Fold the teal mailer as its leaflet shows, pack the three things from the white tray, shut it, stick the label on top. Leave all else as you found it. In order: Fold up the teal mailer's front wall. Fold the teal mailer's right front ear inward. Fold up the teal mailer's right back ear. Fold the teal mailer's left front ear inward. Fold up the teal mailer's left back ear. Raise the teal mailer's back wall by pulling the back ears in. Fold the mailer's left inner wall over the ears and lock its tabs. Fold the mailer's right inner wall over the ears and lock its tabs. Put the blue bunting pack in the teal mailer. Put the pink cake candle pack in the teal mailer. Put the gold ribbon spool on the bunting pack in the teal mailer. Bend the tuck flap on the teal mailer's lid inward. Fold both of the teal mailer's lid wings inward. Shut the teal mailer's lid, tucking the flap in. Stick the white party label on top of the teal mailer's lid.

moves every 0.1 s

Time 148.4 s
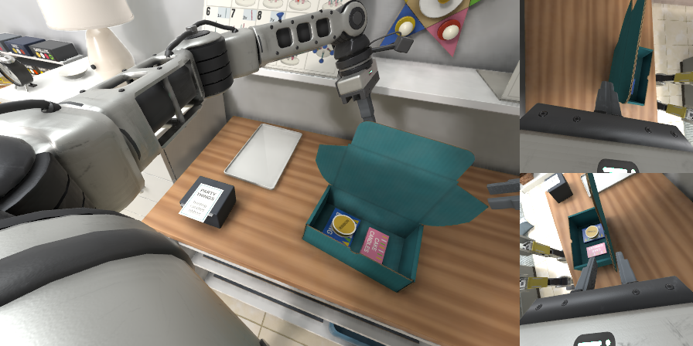C546 R610584316441572538558504581035e610538230 L565572358544585470444500417000e477532341 E540546

R502502508503496500500 L510499493
R501502504 L506500496
R501501502 L503500498
R501501500500500500500
R500500500
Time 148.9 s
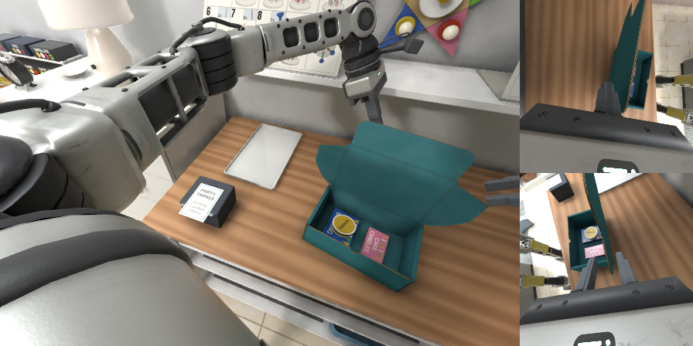C546 R610584318440571538556503583035e607539235 L567572357544585471444500417000e479531341 E540546

R500500500
R500501501 L500500499
R495506503 L505500496
R489512506 L510500492
R485518509 L515499487
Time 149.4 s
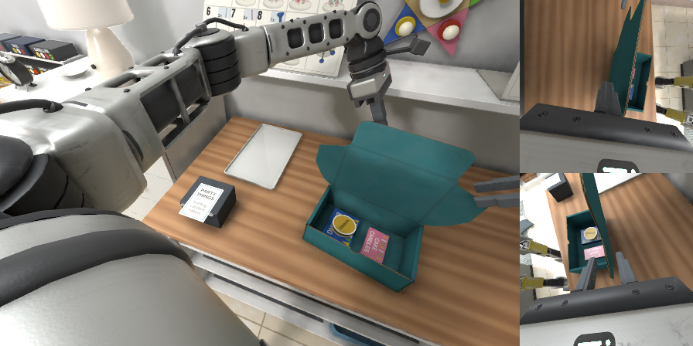C546 R607588320440571538556503583035e607540236 L570572354544585471444500417000e480531340 E540546

R482521511501500499500 L517499485
R481522511 L517499485
R481521511 L516499486
R483519510 L515498487
R487514508500500500465 L513498488
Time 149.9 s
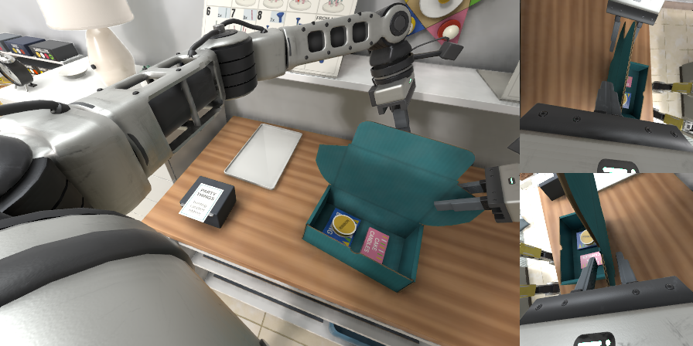C546 R597599326441571538556502583035e604546238 L579571347544585471444500417000e487531338 E540546

R493508504 L511498489
L509498490
L508498490
L507498490
L500498488e495496503
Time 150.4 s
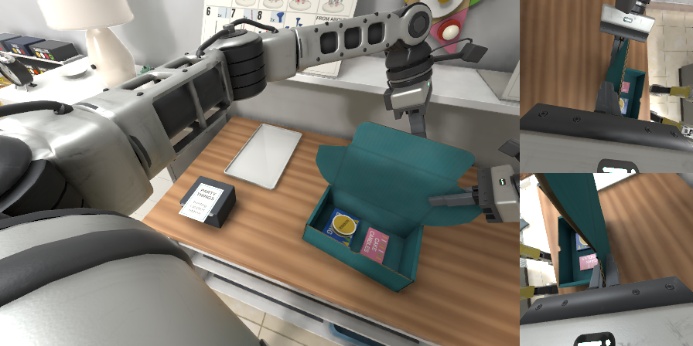C546 R596600326441571538556502583002e603547239 L583570341544585471444500417000e490531336 E540546

L491498483
L485501479
L484506476
L484514475
R502500501 L486521477
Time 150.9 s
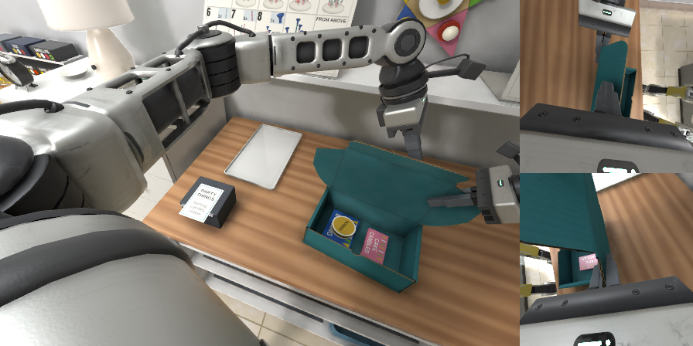C546 R596600326441571538554500584002e603548239 L576574330545585472445502417000e481532340 E540546

L489528483e488509503
Re500497502 L492532489
L497534496
L501534502
L504532507
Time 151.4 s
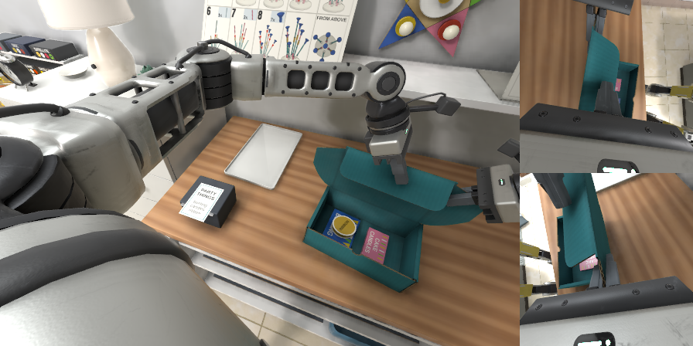C546 R596600326441571538554500584002e603546240 L575588328545584471445501417000e478537341 E540546

L505527509
L504517507
L501507503
L495496498
L489486496
